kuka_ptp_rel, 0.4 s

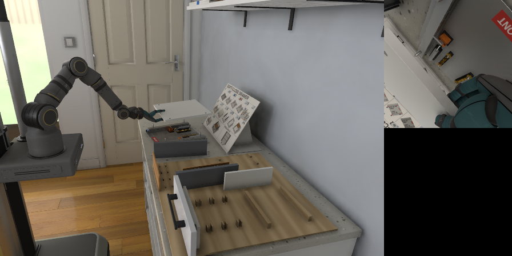R joints -56 46 -22 105 -143 44 -5, 592 258 159, 89 15 42, 42 7 -91, 9, tips 14 37 103, 18 58 104, 4 59 105. Torso joints 494. Base. Camera 415 -1141 627, 22 90 -37, 97 -23 2

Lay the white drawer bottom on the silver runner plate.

GRIP(0.0)
SET_thumb({thumb_x -1.0, thumb_y 1.2, thumb_z -1.1})
SET_index({index_x -0.1, index_y 1.5, index_z 1.1})
SET_base({forward 14.9, left -31.4, turn_left -0.08})
